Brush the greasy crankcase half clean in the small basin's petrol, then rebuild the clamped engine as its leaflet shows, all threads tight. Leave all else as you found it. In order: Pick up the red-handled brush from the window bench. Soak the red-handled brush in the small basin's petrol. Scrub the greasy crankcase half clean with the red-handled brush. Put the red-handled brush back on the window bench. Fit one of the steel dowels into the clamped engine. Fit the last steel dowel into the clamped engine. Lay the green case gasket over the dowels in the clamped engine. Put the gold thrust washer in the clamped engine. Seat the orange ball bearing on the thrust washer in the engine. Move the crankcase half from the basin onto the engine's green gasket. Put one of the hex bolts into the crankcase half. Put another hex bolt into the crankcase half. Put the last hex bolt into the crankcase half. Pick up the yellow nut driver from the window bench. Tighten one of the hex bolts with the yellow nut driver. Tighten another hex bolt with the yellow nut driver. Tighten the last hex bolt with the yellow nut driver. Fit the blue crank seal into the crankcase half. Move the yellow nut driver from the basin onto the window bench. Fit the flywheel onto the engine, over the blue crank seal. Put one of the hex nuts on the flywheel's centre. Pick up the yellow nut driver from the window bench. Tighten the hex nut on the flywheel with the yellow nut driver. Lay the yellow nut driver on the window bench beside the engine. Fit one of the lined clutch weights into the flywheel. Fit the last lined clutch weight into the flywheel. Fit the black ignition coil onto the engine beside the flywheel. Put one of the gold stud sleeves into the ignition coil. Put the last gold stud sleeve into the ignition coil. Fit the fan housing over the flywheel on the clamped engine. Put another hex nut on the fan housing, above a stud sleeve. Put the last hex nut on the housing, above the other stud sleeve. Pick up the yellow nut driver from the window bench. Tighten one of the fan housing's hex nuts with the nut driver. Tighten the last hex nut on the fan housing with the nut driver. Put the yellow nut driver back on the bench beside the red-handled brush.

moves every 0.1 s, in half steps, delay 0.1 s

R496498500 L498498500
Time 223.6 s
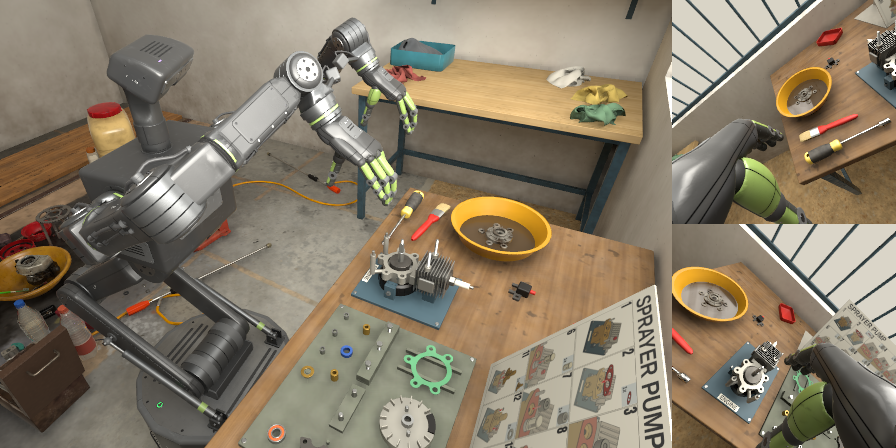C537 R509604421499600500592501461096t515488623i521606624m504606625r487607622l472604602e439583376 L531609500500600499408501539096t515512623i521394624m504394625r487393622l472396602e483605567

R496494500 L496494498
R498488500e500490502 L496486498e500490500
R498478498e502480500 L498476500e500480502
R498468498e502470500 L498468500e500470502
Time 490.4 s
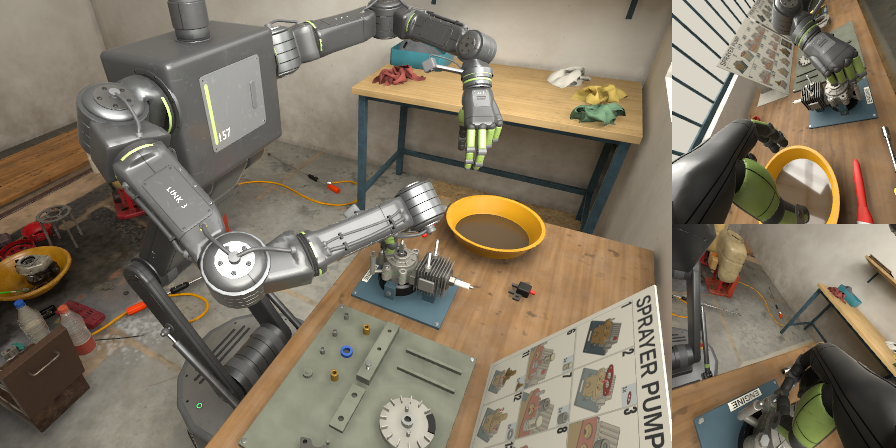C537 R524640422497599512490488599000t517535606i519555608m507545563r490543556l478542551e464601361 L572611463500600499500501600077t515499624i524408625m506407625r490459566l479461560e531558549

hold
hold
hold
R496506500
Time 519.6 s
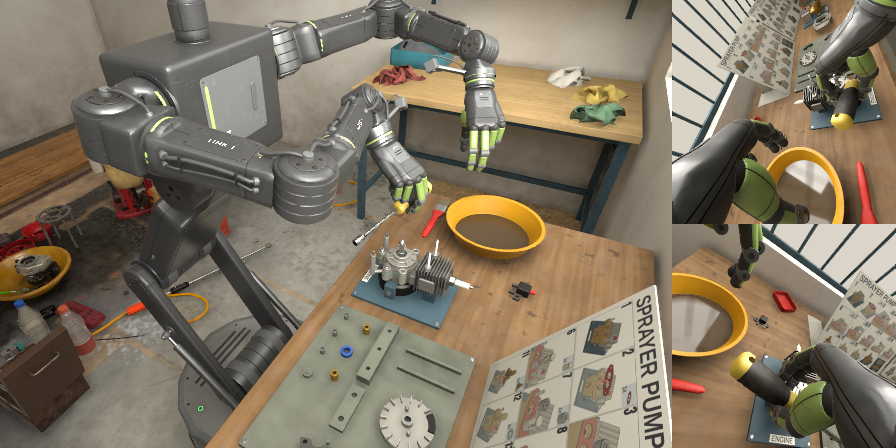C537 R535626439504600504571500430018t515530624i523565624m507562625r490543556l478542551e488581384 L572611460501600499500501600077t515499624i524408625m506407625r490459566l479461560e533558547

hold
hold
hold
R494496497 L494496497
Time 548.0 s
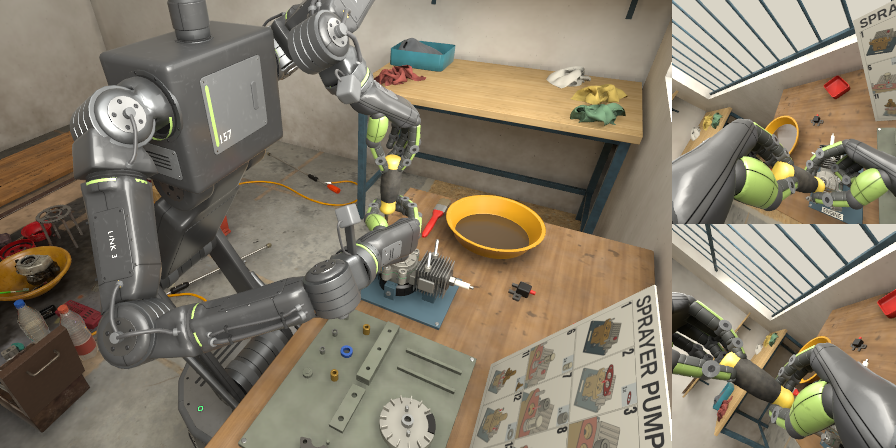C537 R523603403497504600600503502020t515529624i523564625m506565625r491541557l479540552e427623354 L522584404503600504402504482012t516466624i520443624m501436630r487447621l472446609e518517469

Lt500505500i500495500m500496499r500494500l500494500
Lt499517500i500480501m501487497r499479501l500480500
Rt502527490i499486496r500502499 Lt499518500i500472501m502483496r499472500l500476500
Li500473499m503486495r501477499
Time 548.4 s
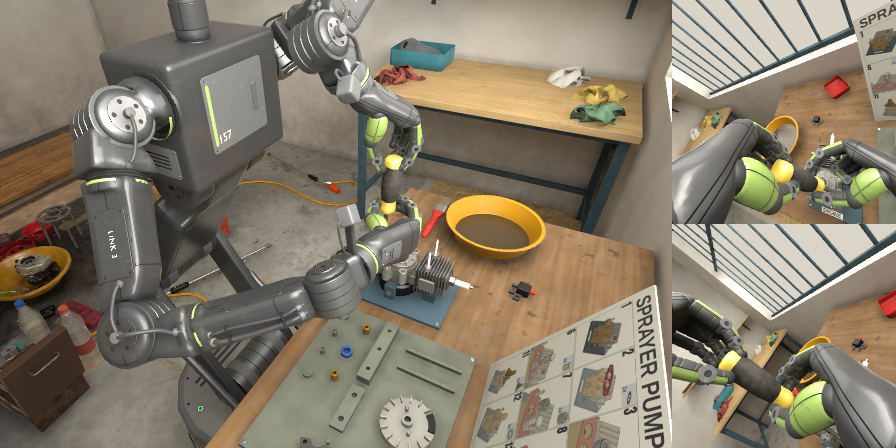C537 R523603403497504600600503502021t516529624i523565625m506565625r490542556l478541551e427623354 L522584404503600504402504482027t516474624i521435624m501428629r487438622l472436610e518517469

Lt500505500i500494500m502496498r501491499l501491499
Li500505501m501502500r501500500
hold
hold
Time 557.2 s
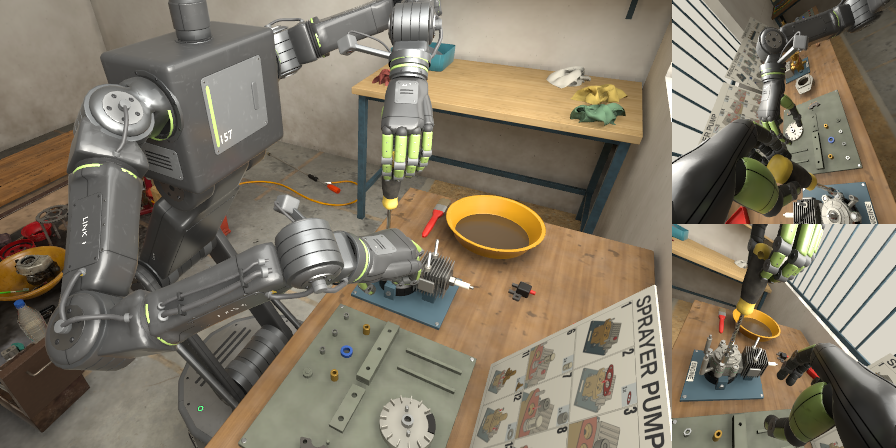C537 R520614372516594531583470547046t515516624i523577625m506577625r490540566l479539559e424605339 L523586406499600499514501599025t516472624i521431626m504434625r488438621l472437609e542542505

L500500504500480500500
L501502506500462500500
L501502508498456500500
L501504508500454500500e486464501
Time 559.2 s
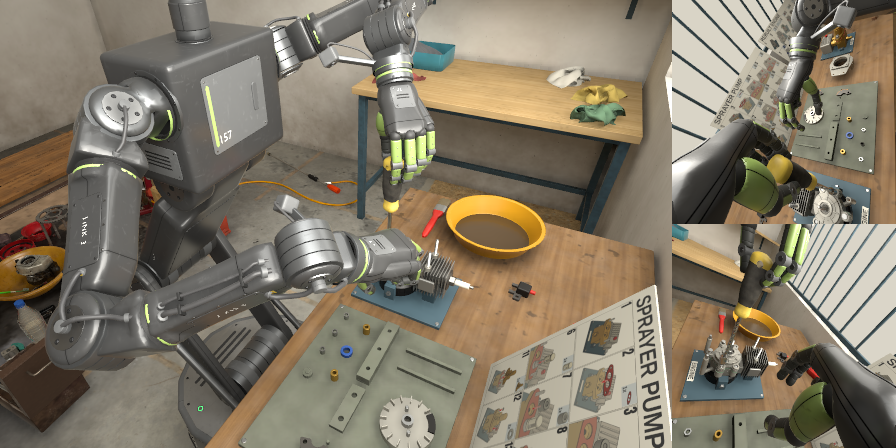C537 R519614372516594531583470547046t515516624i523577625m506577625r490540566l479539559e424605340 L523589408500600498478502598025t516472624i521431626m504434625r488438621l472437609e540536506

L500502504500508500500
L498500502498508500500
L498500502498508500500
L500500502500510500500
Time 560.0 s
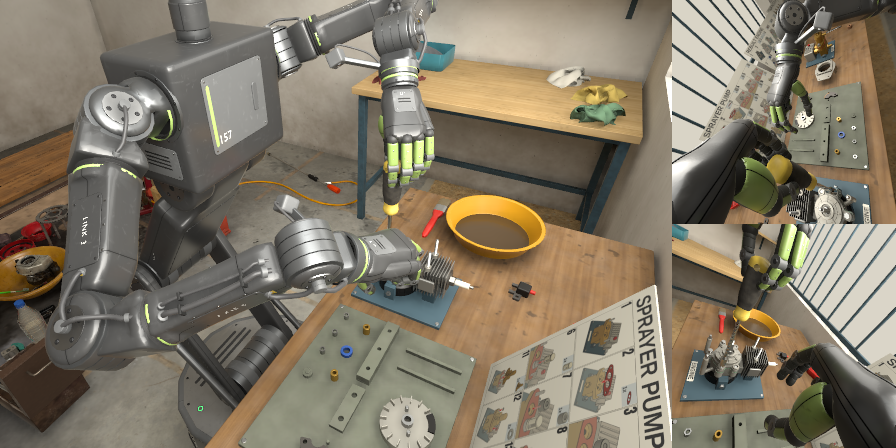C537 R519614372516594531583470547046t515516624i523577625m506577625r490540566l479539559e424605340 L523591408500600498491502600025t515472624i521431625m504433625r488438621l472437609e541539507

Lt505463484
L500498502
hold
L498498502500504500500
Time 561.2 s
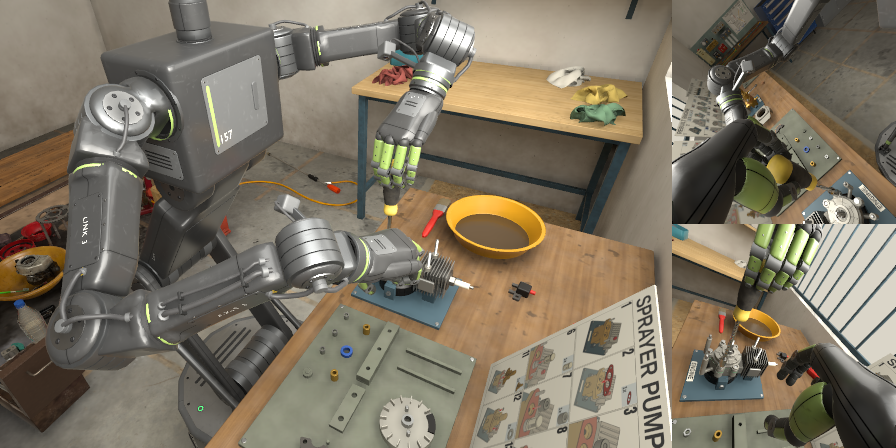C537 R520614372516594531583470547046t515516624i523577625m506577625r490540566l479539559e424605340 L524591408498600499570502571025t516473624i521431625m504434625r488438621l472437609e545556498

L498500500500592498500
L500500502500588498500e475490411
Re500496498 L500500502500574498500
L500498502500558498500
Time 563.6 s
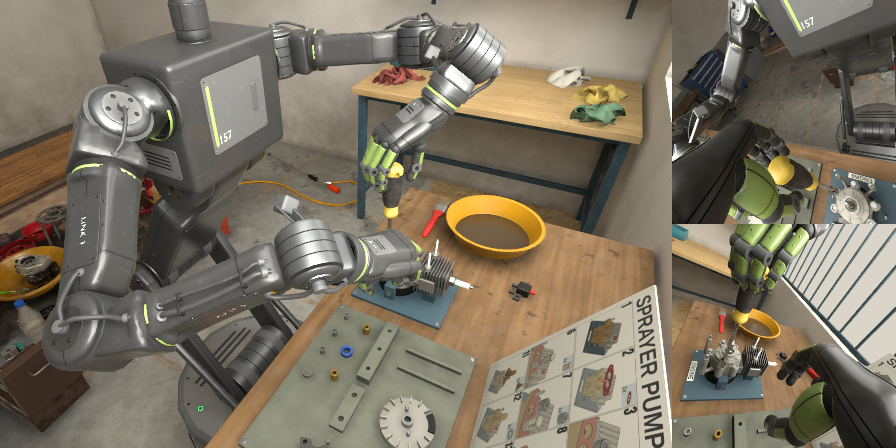C537 R519614372516594531583470547046t515516624i523577625m506577625r490540566l479539559e423605339 L524592408500600500595500533046t515484624i521422625m504422625r488423622l472420609e544557485

L498500504500398500500
L498500502498404500500
L498500502498410500500e485434547
L500500502500416500500
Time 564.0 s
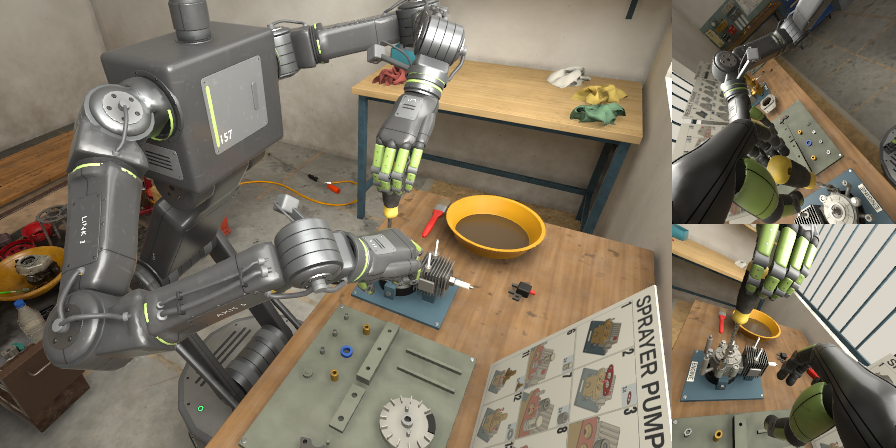C537 R519614372516594531583470547046t515516624i523577625m506577625r490540566l479539559e423605339 L524592408500600501546499589046t515484624i521422625m504422625r488423622l472420609e545550503

L498498502500420500500
L498498502500420500500
L498498502500418498500
L500498502500418498500
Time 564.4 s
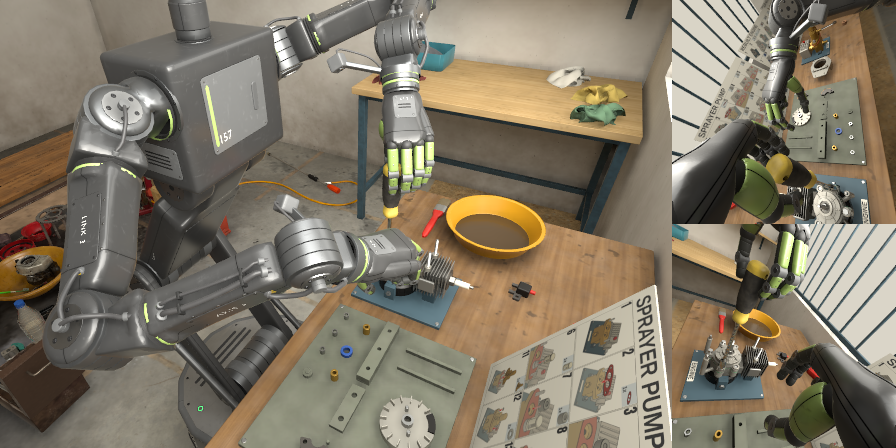C537 R519614372516594531583470547046t515516624i523577625m506577625r490540566l479539559e424605339 L524593408500600501485499599046t515484624i521422625m504422625r488423622l472420609e540535506

L500498500500412500500
L500498500500404500500
L500498502500398498500
L500498502500396498500
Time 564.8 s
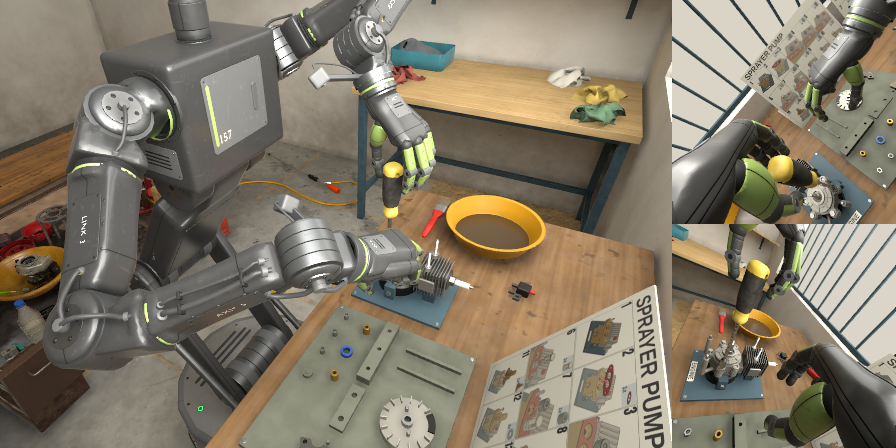C537 R519614372516594531583470547046t515516624i523577625m506577625r490540566l479539559e424605339 L524593408500600500427500568046t515484624i521422625m504422625r488423622l472420609e534524494

L500498502500396500500e455478407
L500498502502396500500
L500496504502396500500
L498498504502396500500
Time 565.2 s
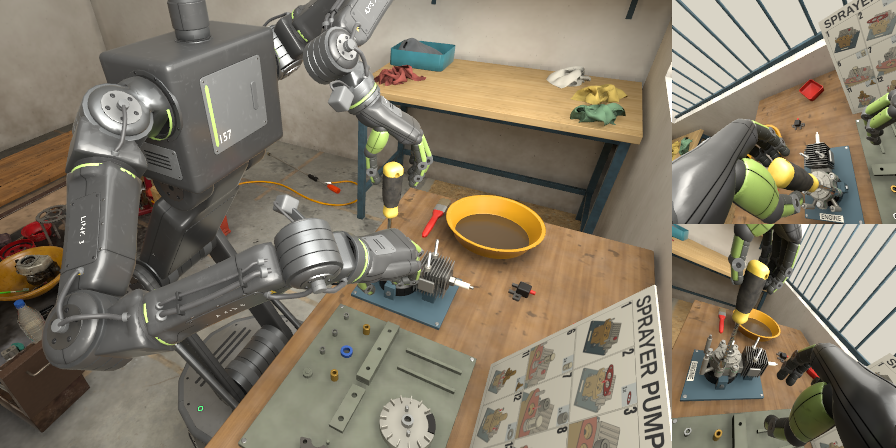C537 R519614372516594531583470547046t515516624i523577625m506577625r490540566l479539559e424605339 L524592407500600499400500496046t515484624i521422625m504422625r488423622l472420609e524519475

L498498502500398500500e499556434
L498500502500398500500e520584444
L499502506502406502500
L499500506500424502500e489520469
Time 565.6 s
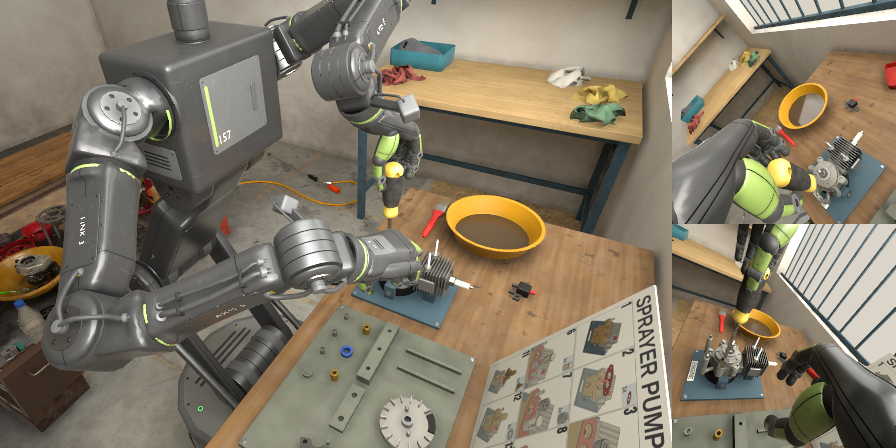C537 R519614372516594531583470547046t515516624i523577625m506577625r490540566l479539559e424605339 L524592407501600499432500426046t515484624i521422625m504422625r488423622l472420609e523530461

L498498504500450500500
L496496504500478500500
hold
hold
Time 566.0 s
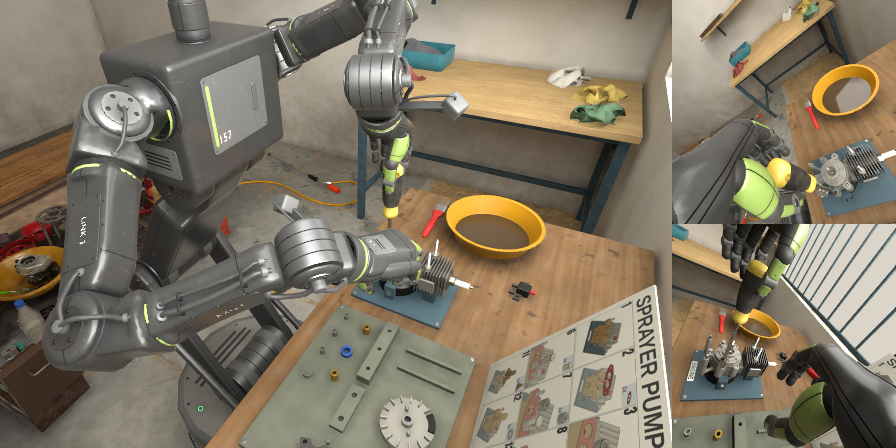C537 R519614372516594531583470547046t515516624i523577625m506577625r490540566l479539559e424605339 L524593408500600500467500406046t515484624i521422625m504422625r488423622l472420609e522533457

hold
hold
Lt500495500i500505500m500505500r500505500l500505500
hold
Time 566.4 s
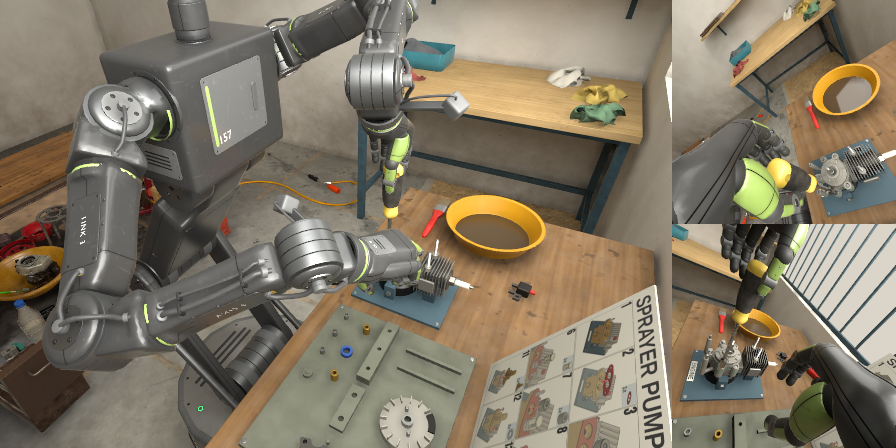C537 R519614372516594531583470547046t515516624i523577625m506577625r490540566l479539559e424605339 L524593408500600500466500406046t515484624i521422625m504422625r488423622l472420609e522533457

Lt500495500i500505500m500505500r500505500l500505500
Lt500496500i500505500m500505500r500505500l500505500
Lt500497500i500505500m500505500r500505500l500505500
Lt500497500i500505500m500505500r500505500l501505500
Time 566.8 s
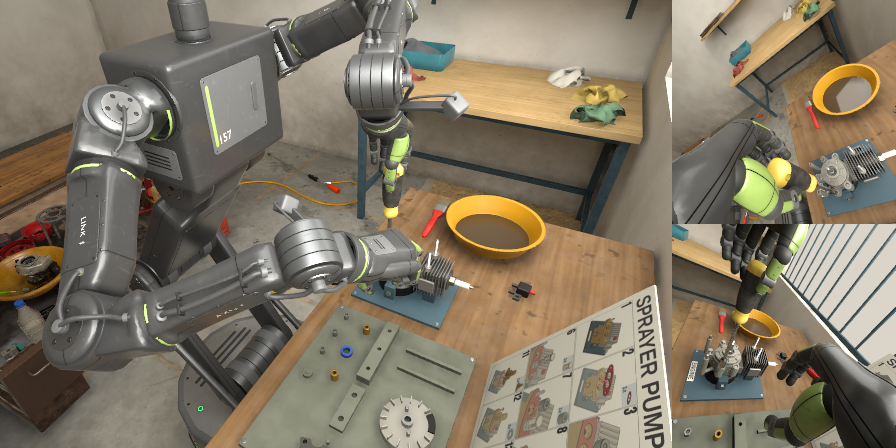C537 R519614372516594531583470547046t515516624i523577625m506577625r490540566l479539559e424605339 L524593408500600500466500406034t515478624i521429625m504429625r488429622l472427609e522533457

Lt500497500i500505500m500505500r500505500l501505500
Lt500501500i500501500m500505500r500505500l500505500
Li500499500m500505500r500505500l500505500
Lt501490498i500505499m500501499r500504500l500504500
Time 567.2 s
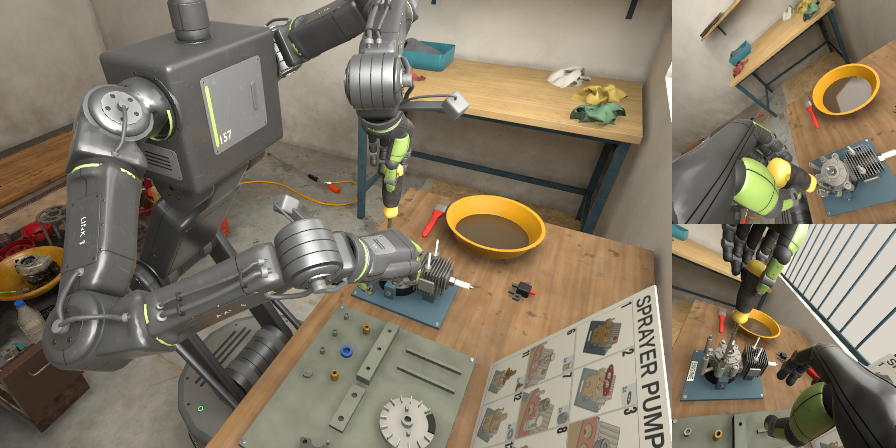C537 R519614372516594531583470547046t515516624i523577625m506577625r490540566l479539559e424605339 L524593408500600500466500406028t515477624i521433626m504435626r488436622l473433609e522533457

Lt502473492i500514496m500504497
Lt502472492i500514496m500505497
L500498502500506500500t502473491i499516495m500508497
L498498504500534500500t503473490i499517494m500510496
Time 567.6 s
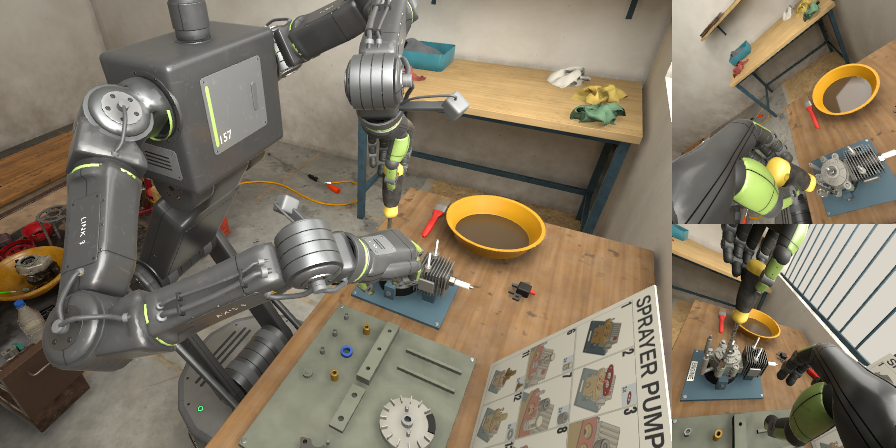C537 R519614372516594531583470547046t515516624i523577625m506577625r490540566l479539559e424605339 L524593408500600500466500406024t515473624i522434625m504434625r488440622l473437609e522533457

L498498504500564500500t504471489i499520493m501512496r500502500l500502500e518504520
L498498504498584500500t504470489
L500498504498594500500t504466486i498522492m501513495e506460543
L500500504500598500500t505463483i497524491m500514494e501450550
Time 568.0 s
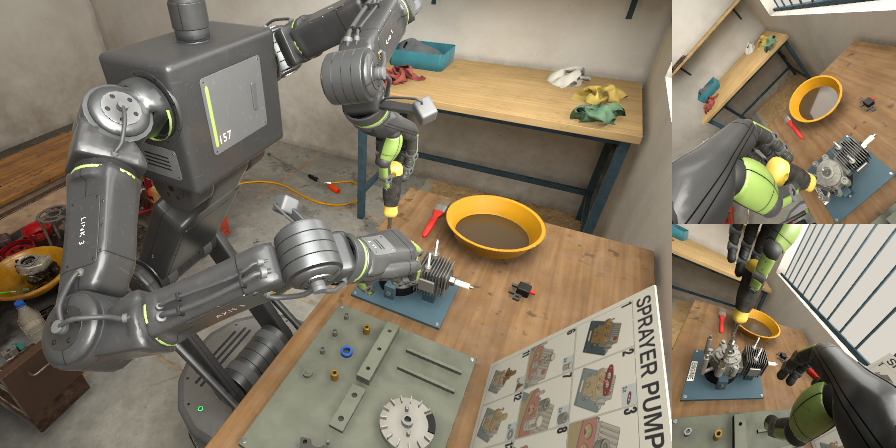C537 R519614372516594531583470547046t515516624i523577625m506577625r490540566l479539559e424605339 L524593408500600500430500428023t515473624i523434625m504435625r488441622l472439609e525532462

L498500504500598500500t505461482i498525490
L496500504500598502500m501515494
L498500504500600502500
L500500504500600502500
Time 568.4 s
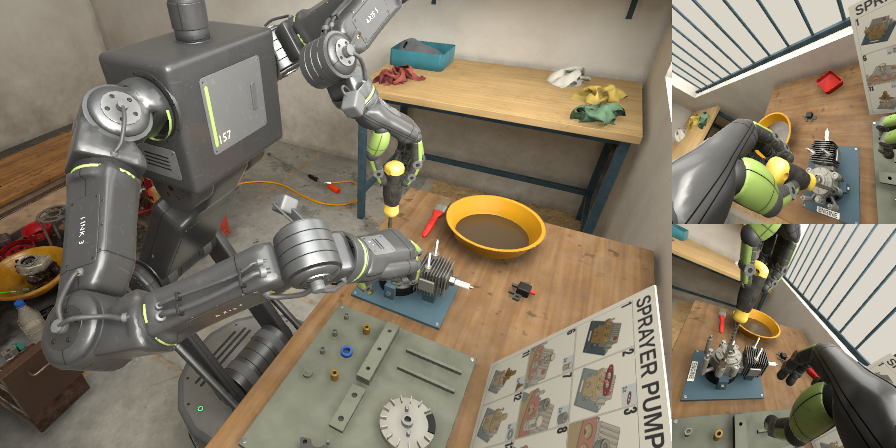C537 R519614372516594531583470547046t515516624i523577625m506577625r490540566l479539559e424605339 L524592407500600500400500496021t515471623i525436625m503434625r488442622l472439609e529526475

L498500504500598502500
L496500504500598502500
L498500504500598502500e532544580
L500500504500594502500
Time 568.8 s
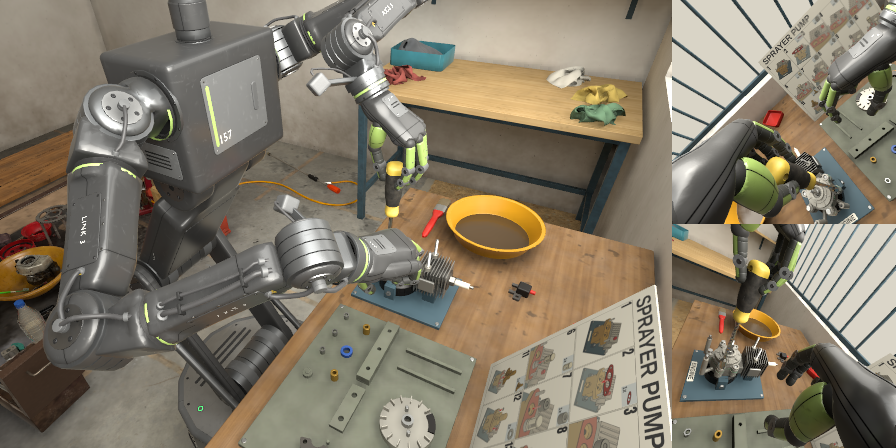C537 R519614372516594531583470547046t515516624i523577625m506577625r490540566l479539559e424605339 L524592408500600501425500566021t515472624i526437625m504434626r488442622l472439609e538532493

L498500504498590502500
L500500504498586502500t506462482
L502500502500584502500
L500498502502584502500e519572494
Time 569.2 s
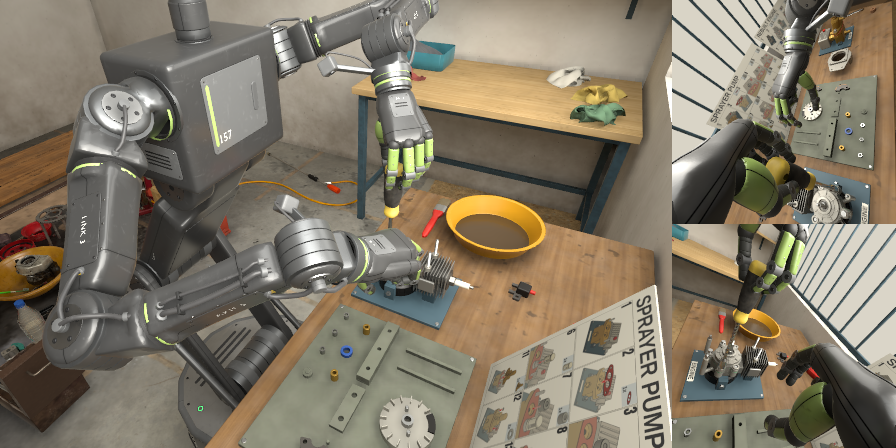C537 R519614372516594531583470547046t515516624i523577625m506577625r490540566l479539559e423605339 L524592408502600500485500599021t515472623i526437625m504434626r488442622l472439609e542542506

L500498502502586502500e519590474
L500500502500590502500
L500498504500596500500
L500498504500594500500
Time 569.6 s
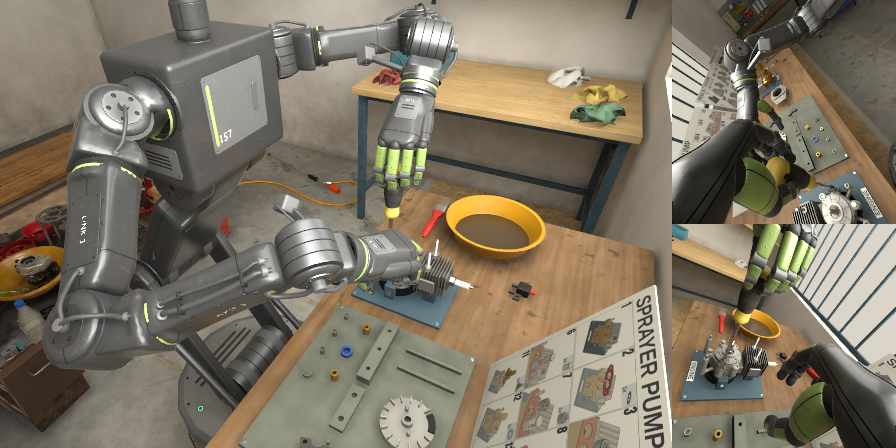C537 R520614372516594531583470547046t515516624i523577625m506577625r490540566l479539559e423605339 L524593408501600500549500587021t515472623i526437625m504434625r488442622l472439609e546558501

L498498502500580500500
L500498502500558500500t507462482i494523490m501516493
L500498502500530498500t507463483
Lt506470488i496519493m501514495
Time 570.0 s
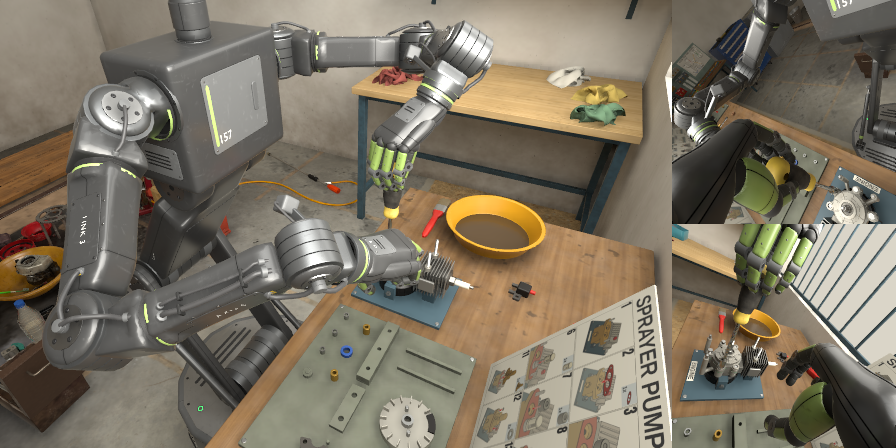C537 R519614372516594531583470547046t515516624i523577625m506577625r490540566l479539559e423605339 L524593408500600499590500545021t516472624i524437625m504435625r488442622l472439609e545563488

Lt503473490i499517494m501512495
L500498504
Lt500481494i499512496m501507497
Lt500496499i500503499m501502499
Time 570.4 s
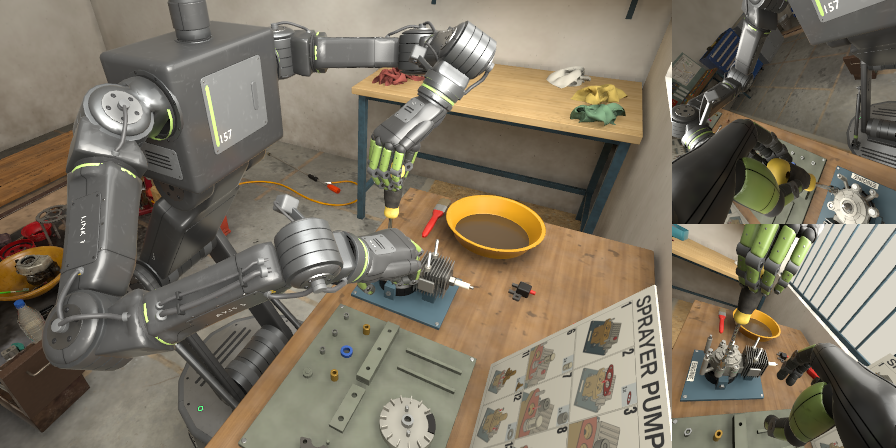C537 R519614372516594531583470547046t515516624i523577625m506577625r490540566l479539559e423605339 L524593408501600499591500541022t519472624i520435625m503436625r488442622l472439609e544563487

Lt500501500i500499500m500498500r500498500l500498500
Lt500503500i499497500m500496500r500496500l500496500
Lt499506500i499494500m500494500r500491500l500491500
Lt497512500i500487500m501487500r500487500l499483500
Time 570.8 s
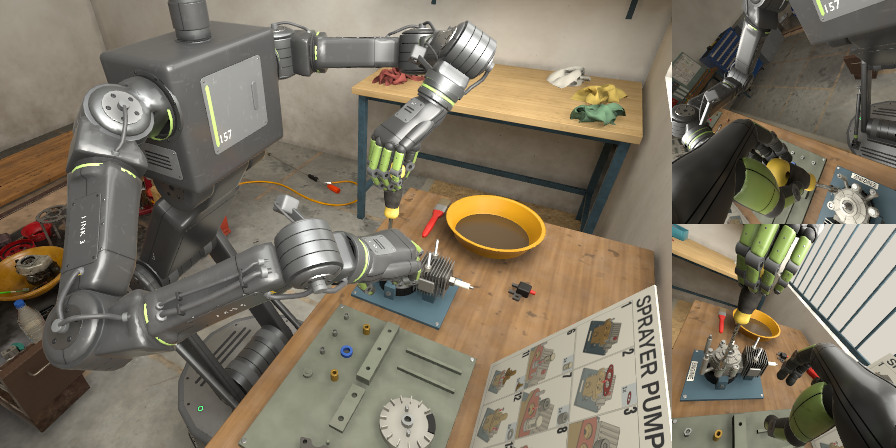C537 R519614372516594531583470547046t515516624i523577625m506577625r490540566l479539559e423605339 L524593408501600500591499541027t519475624i521433626m503433625r488440622l472437609e544563487

Lt497509500i500490500m501490500r500489500l500487500
Lt497504500i501496500m501495500r500490500l500492500
Ll501497500
Lm500501500
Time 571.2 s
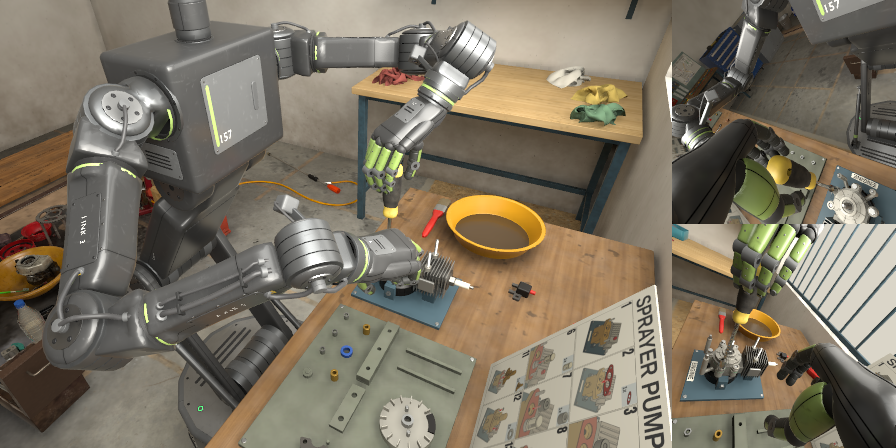C537 R519614372516594531583470547046t515516624i523577625m506577625r490540566l479539559e423605339 L524593408501600500591499541048t516485624i521422626m504422625r488425622l472422609e544563487

L500498504500498500500
L500498504500492500500
L498498504500480500500e503490514
L498498504500454500500
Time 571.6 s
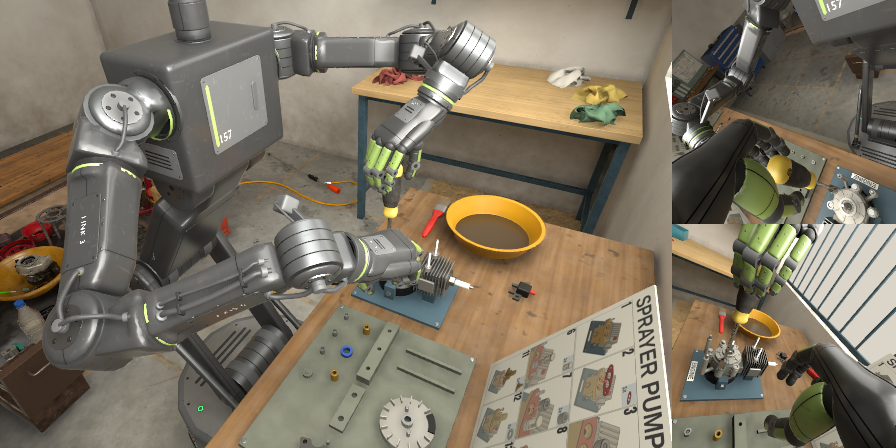C537 R519614372516594531583470547046t515516624i523577625m506577625r490540566l479539559e423605339 L524593408501600500590499544047t516484624i521422626m504423625r488422622l473420609e545563488

L498498504500430500500
L498498504500414500500
L498500502500408500500
L498498502498410500500e496454544
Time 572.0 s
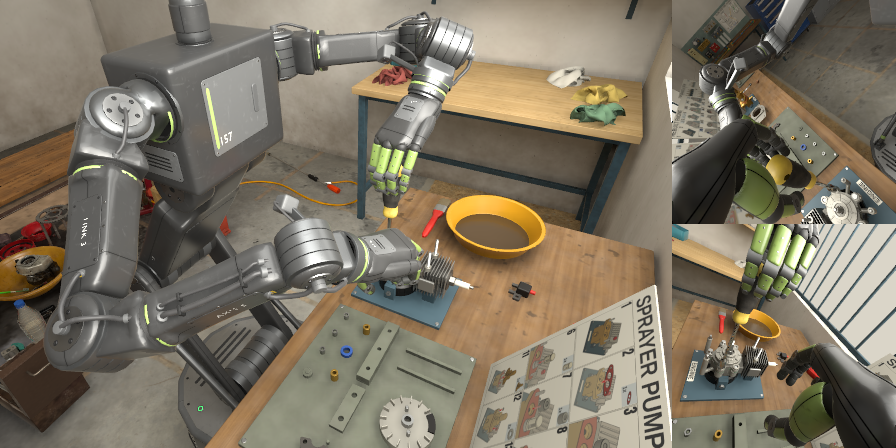C537 R519614372516594531583470547046t515516624i523577625m506577625r490540566l479539559e424605339 L524593408501600501559499581047t516484624i521422626m504423625r488422622l473420609e546560499

L498498502498412500500
L498498502500414500500
L498498502500414500500
L498498502500412500500
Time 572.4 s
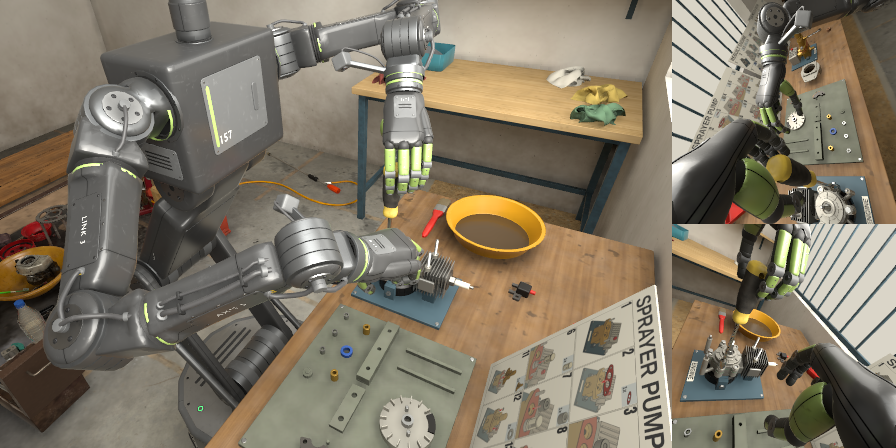C537 R519614372516594531583470547046t515516624i523577625m506577625r490540566l479539559e424605339 L524593408501600501495499600047t516484624i521422626m504423625r488422622l473420609e544549505

L498498500500406500500
L500498500500402500500
L500498500500402498500e476458421
L500498502500402498500
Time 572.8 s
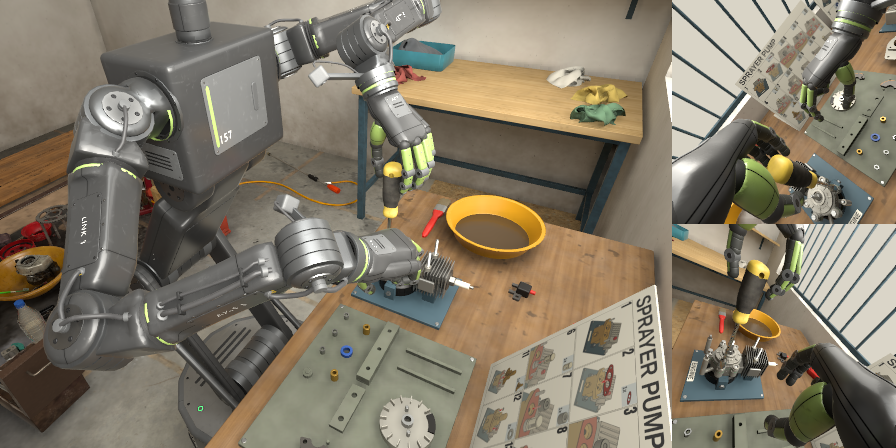C537 R519614372516594531583470547046t515516624i523577625m506577625r490540566l479539559e424605339 L524593408500600500432500573047t516484624i521422626m504423625r488422622l473420609e541540495

L500496502500400498500
L500498502502400500500e463478414
L500498504502402500500e450462420
L500498504502402500500e439452429
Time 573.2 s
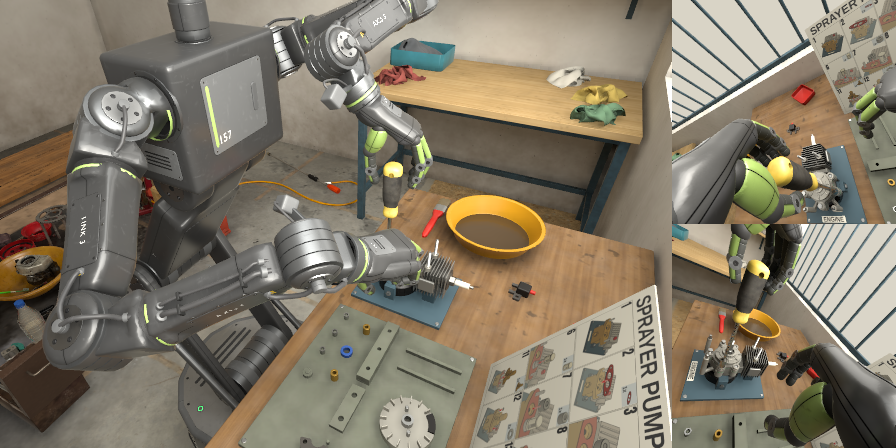C537 R519614372516594531583470547046t515516624i523577625m506577625r490540566l479539559e424605339 L524593407500600500400500507047t516484624i521422626m504423625r488422622l473420609e534534477

L500498504500402500500e440464436
L498496502500402500500e476522441
L500496502500404500500
L502500504500414500500
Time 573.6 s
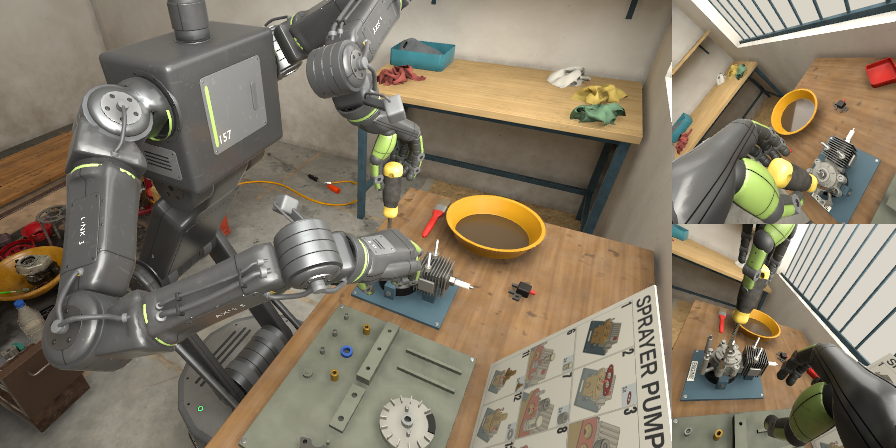C537 R519614372516594531583470547046t515516624i523577625m506577625r490540566l479539559e424605339 L524592407500600499423500437047t516484624i521422626m504423625r488422622l473420609e524529463

L499500506500430500500e481504472
L497498506500456500500
L498496504500482500500
hold
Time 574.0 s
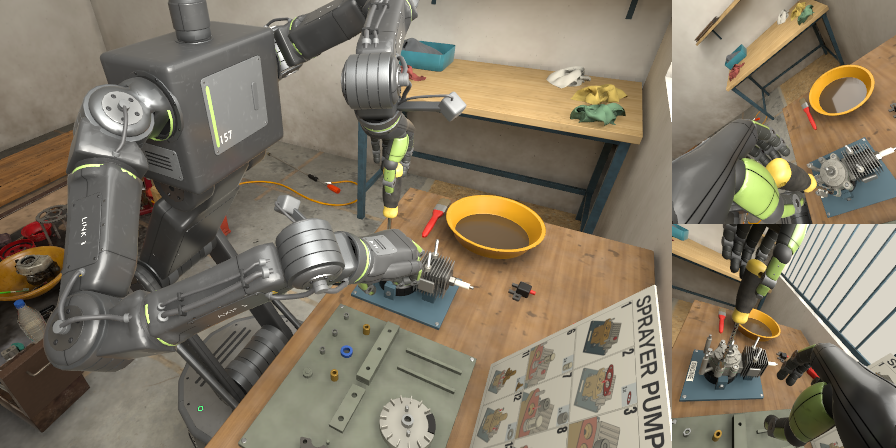C537 R520614372516594531583470547046t515516624i523577625m506577625r490540566l479539559e424605339 L524593408500600500465500406047t516484624i521422626m504423625r488422622l473420609e522532458

hold
hold
L500498502
Lt499495500i500506500m500505500r500505500l500504500
